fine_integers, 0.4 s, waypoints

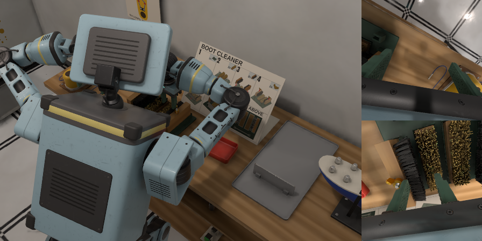R 462 -32 884, 0 0 -100, 30 95 1, 48. L 358 281 947, -1 0 -100, 0 100 0, 110. Base. Camera -525 -587 1955, 62 31 -72, 43 -90 -3
46182,-3219,88442,4742,31023,78,4760,35814,28103,94670,10,-31343,-32,11000,0,0,0

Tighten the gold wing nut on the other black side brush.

46084,-6224,88430,1660,31271,90,4762,35840,28093,94657,11,-31339,-30,11000,6,-6,-1
